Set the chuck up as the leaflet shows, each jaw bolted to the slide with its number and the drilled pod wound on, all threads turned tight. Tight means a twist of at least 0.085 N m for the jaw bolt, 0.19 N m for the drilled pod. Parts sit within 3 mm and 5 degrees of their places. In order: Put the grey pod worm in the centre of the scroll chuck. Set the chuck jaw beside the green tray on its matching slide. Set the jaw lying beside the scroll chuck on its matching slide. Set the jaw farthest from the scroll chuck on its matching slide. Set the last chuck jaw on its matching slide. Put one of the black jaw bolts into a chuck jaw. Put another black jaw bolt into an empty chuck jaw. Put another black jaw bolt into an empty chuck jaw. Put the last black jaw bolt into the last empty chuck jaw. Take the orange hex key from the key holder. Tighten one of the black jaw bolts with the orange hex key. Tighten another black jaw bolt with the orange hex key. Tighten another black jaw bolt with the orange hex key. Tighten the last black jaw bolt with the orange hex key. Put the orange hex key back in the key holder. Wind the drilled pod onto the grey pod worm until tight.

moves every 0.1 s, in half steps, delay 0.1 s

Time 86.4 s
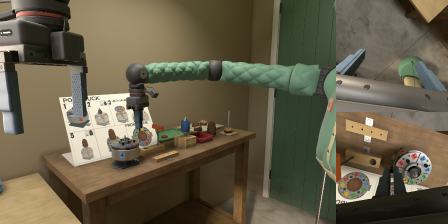C509 R464549480501600500470500405008e560489563 L455514335500600500530500595110e563441267

R414512467500466502500
R441526477500476502500
R471532490
R494524498500496502500
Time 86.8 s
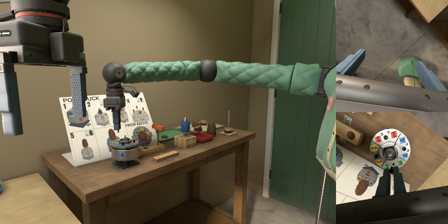C509 R445551472501600500496500400008e549492546 L455515334500600500530500595110e563440267

R500510504
hold
hold
hold
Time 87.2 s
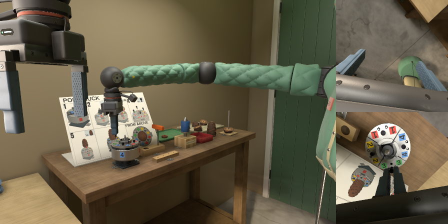C509 R444554472500600500496500400008e548493545 L455514335500600500530500595110e563440267

hold
hold
R504496504
hold
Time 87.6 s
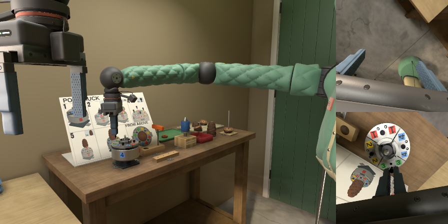C509 R444554472500600500496500400008e548493545 L455515334500600500530500595110e563440267

hold
R504498502
hold
R504500502
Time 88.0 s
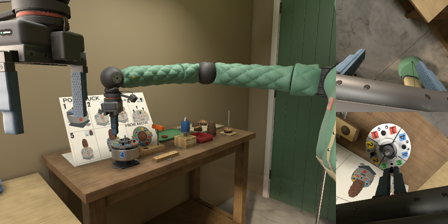C509 R444554473500600500496500400008e549493546 L455515334500600500530500595110e563440267

R504510502
R504520502498500502500
R502524502
R502520502
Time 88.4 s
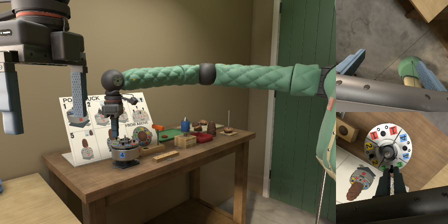C509 R444557473500600500496500400008e549494546 L455515334500600500530500595110e563440267

R502514500
R504510500
R504508500
R504508502
